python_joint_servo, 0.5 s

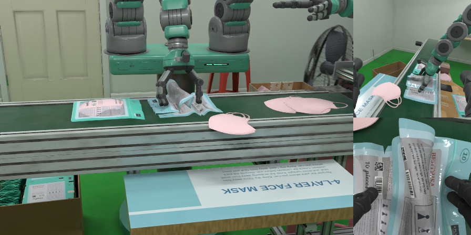R joints -12 9 -10 30 41 6 64, 602 -74 831, 34 3 -94, 19 -98 4, 92, tips 0 -55 145, 12 51 147, -12 56 146. L joints 18 11 28 23 30 29 -29, 577 257 1088, 30 -95 -7, -95 -30 6, 126, tips 0 75 145, 12 -74 147, -12 -74 147. Camera 1744 -261 1219, -92 14 -36, 15 99 2
right.servo_j([-0.206, 0.158, -0.171, 0.521, 0.722, 0.097, 1.118])
right.gripper.move(0.092)
right.move_thumb(0.000, -0.055, 0.145)
right.move_index(0.012, 0.051, 0.147)
right.move_middle(-0.012, 0.056, 0.146)
left.servo_j([0.309, 0.186, 0.495, 0.398, 0.520, 0.506, -0.512])
left.gripper.move(0.126)
left.move_thumb(0.000, 0.075, 0.145)
left.move_index(0.012, -0.074, 0.147)
left.move_middle(-0.012, -0.074, 0.147)

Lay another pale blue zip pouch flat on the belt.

right.servo_j([-0.189, 0.147, -0.188, 0.520, 0.720, 0.110, 1.124])
right.gripper.move(0.061)
right.move_thumb(0.000, -0.041, 0.145)
right.move_index(0.012, 0.036, 0.146)
right.move_middle(-0.012, 0.036, 0.146)
